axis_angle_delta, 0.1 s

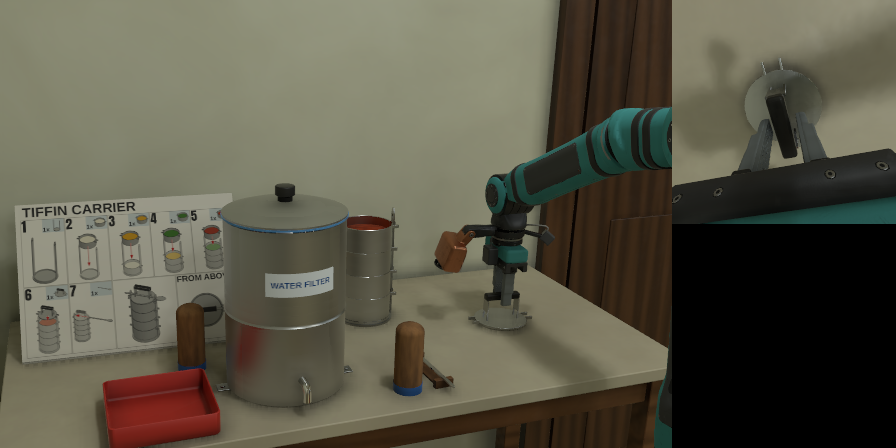R 623 58 58, 0 0 -100, -100 0 0, 29. Base. Camera -800 772 679, 93 -23 -29, -24 -97 2

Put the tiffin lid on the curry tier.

position: 0.0 0.0 -0.1; gripper: 0.0
base: 0.0 0.0 0.0
